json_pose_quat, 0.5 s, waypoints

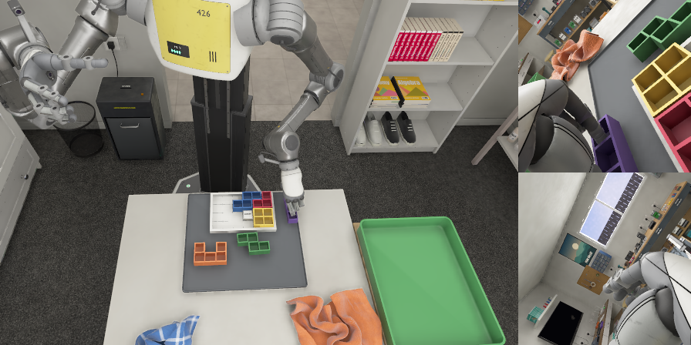R 557 -23 674, -2 99 14, 100 2 -4, 104, tips 9 -10 133, 25 112 135, 7 113 135, -11 113 131. L 281 378 33, 1 20 -98, -92 -38 -8, 18, tips 15 -27 134, 16 -75 135, 7 -47 76, -11 -43 67. Base. Camera 976 371 1087, -61 -10 -79, -25 97 6
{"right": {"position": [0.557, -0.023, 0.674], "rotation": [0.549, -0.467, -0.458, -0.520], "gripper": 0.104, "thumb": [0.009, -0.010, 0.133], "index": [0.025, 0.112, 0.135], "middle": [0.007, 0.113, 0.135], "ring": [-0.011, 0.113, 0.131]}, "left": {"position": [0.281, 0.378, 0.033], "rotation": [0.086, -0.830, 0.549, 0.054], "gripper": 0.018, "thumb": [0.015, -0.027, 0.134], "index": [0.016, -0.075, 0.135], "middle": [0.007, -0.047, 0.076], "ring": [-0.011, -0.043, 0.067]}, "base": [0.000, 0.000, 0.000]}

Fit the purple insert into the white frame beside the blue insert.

{"right": {"rotation": [0.549, -0.467, -0.457, -0.521]}, "left": {"position": [0.284, 0.351, 0.081], "rotation": [0.091, -0.773, 0.627, 0.045], "gripper": 0.003, "thumb": [0.016, -0.043, 0.131], "index": [0.018, -0.060, 0.131], "middle": [0.007, -0.047, 0.070], "ring": [-0.011, -0.044, 0.063]}}
